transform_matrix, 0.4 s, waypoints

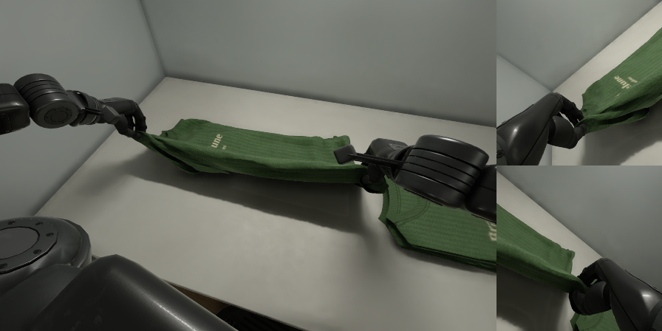R 458 -37 146, 10 1 -99, 98 20 10, 1, tips 16 42 122, 21 59 125, 4 59 124, -12 55 122, -27 56 109. L 335 520 135, 9 2 -100, -98 -19 -9, 0, tips 17 -43 122, 21 -59 125, 4 -57 125, -13 -53 122, -28 -55 109. Base. Head 29 49. Camera 86 39 558, 54 31 -78, 48 -88 -3
right matrix: -0.198 0.975 0.100 0.458 0.980 0.197 0.015 -0.037 -0.006 0.101 -0.995 0.146; gripper: 0.001; thumb: 0.016 0.042 0.122; index: 0.021 0.059 0.125; middle: 0.004 0.059 0.124; ring: -0.012 0.055 0.122; little: -0.027 0.056 0.109
left matrix: 0.189 -0.978 0.087 0.335 -0.982 -0.188 0.017 0.520 0.000 -0.088 -0.996 0.135; gripper: 0.000; thumb: 0.017 -0.043 0.122; index: 0.021 -0.059 0.125; middle: 0.004 -0.057 0.125; ring: -0.013 -0.053 0.122; little: -0.028 -0.055 0.109
base: 0.000 0.000 0.000
head: 0.498 0.851

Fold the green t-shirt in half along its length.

right matrix: -0.193 0.969 0.155 0.492 0.981 0.192 0.027 -0.031 -0.003 0.158 -0.987 0.183; gripper: 0.000; thumb: 0.018 0.060 0.114; index: 0.020 0.046 0.120; middle: 0.004 0.053 0.122; ring: -0.012 0.054 0.122
left matrix: 0.188 -0.972 0.142 0.367 -0.982 -0.186 0.028 0.528 0.000 -0.145 -0.989 0.169; thumb: 0.018 -0.061 0.114; index: 0.020 -0.045 0.120; middle: 0.005 -0.051 0.122; little: -0.028 -0.054 0.109
